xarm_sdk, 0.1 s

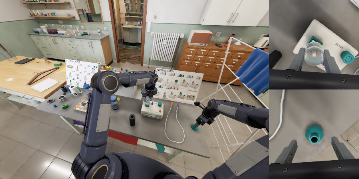R 472 -361 65, 0 0 -100, 72 -69 0, 77. L 541 33 146, 1 0 -100, 49 -87 0, 41. Base. Head 14 43. Camera 54 19 708, 71 18 -68, 25 -97 0
right.set_servo_cartesian([471.5, -360.7, 64.9, 180.0, -0.2, 46.2])
right.set_gripper_position(592)
left.set_servo_cartesian([541.3, 33.2, 145.6, 179.9, -0.3, 29.6])
left.set_gripper_position(313)
base.move(0.0, 0.0, 0.0)
head.move(14.3, 43.0)

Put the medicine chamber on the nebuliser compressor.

right.set_servo_cartesian([471.6, -360.7, 64.9, 180.0, -0.2, 46.2])
left.set_servo_cartesian([541.1, 33.1, 143.4, 179.9, -0.3, 29.6])
left.set_gripper_position(8)
base.move(0.1, 0.0, 0.0)
